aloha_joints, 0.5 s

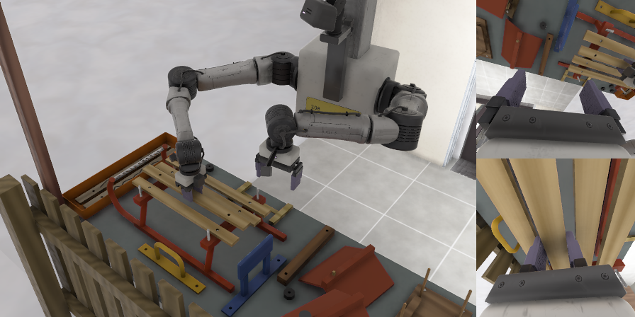R joints 91 46 -102 92 -90 78 -37, 566 -276 188, 0 0 -100, -99 12 0, 35. L joints 110 16 -95 69 108 -98 54, 599 63 436, 0 0 -100, 0 -100 0, 94. Torso joints 331. Base. Camera 1506 543 1298, -65 -44 -62, -55 84 -2
[1.927, 0.274, -1.652, 1.210, 1.887, -1.707, 0.945, 1.00, 1.582, 0.808, -1.778, 1.611, -1.572, 1.368, -0.645, 0.37, 0.331, 0.000, 0.000, 0.000]

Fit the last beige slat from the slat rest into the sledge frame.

[1.927, 0.274, -1.651, 1.210, 1.887, -1.707, 0.944, 1.00, 1.567, 0.800, -1.783, 1.601, -1.579, 1.360, -0.637, 0.26, 0.331, 0.000, 0.000, 0.000]
